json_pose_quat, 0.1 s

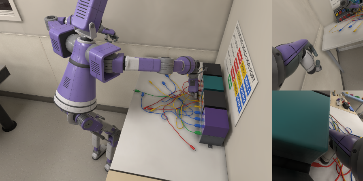R 477 -562 25, 23 -21 -95, -92 -36 -14, 0, tips 14 38 106, 18 57 109, 7 44 63, -10 42 56. L 428 189 188, 14 -12 -98, -77 60 -19, 7, tips 17 -31 106, 18 -63 108, 6 -43 74, -10 -40 66. Base. Camera -531 -922 1041, 53 49 -69, 66 -75 -3
{"right": {"position": [0.477, -0.562, 0.025], "rotation": [0.021, 0.810, -0.565, 0.156], "gripper": 0.000, "thumb": [0.014, 0.038, 0.106], "index": [0.018, 0.057, 0.109], "middle": [0.007, 0.044, 0.063], "ring": [-0.010, 0.042, 0.056]}, "left": {"position": [0.428, 0.189, 0.188], "rotation": [0.038, -0.436, 0.895, -0.087], "gripper": 0.007, "thumb": [0.017, -0.031, 0.106], "index": [0.018, -0.063, 0.108], "middle": [0.006, -0.043, 0.074], "ring": [-0.010, -0.040, 0.066]}, "base": [0.000, 0.000, 0.000]}

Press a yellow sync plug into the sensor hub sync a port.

{"right": {"position": [0.479, -0.567, 0.025], "rotation": [0.021, 0.810, -0.565, 0.158], "thumb": [0.021, 0.060, 0.091], "index": [0.024, 0.033, 0.091]}, "left": {"rotation": [0.037, -0.436, 0.895, -0.086], "middle": [0.006, -0.044, 0.075]}}
